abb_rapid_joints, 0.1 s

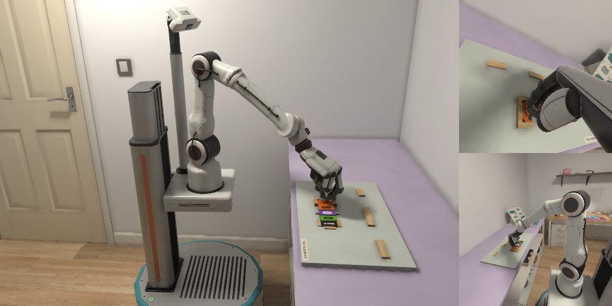R joints 28 0 123 -5 22 -4, 549 -233 62, 2 1 -100, 88 -48 1, 6, tips 24 56 174, 33 81 176, 9 85 177, -15 61 80, -32 59 73. Torso joints 352. Base. Camera 324 -1571 770, -9 92 -37, 100 8 -3
MoveAbsJ [27.9,0.2,123.4,-5.2,21.6,-4.5], vmax, fine, tool0;
g_MoveTo 6.2;
Set_thumb [23.8,55.8,173.7];
Set_index [33.0,81.3,176.2];
Set_middle [8.5,85.4,177.4];
Set_ring [-14.7,60.9,80.0];
Set_little [-31.8,59.3,72.7];
Set_torso [351.7];
Set_base [0.0,0.0,0.0];

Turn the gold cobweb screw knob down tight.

MoveAbsJ [27.9,0.0,123.3,-5.3,22.0,-4.5], vmax, fine, tool0;
g_MoveTo 32.6;
Set_thumb [21.8,36.8,176.2];
Set_index [34.0,97.4,178.1];
Set_middle [8.6,97.5,177.9];
Set_ring [-14.2,56.7,90.2];
Set_little [-30.2,56.1,81.9];
Set_base [-0.1,0.0,0.0];
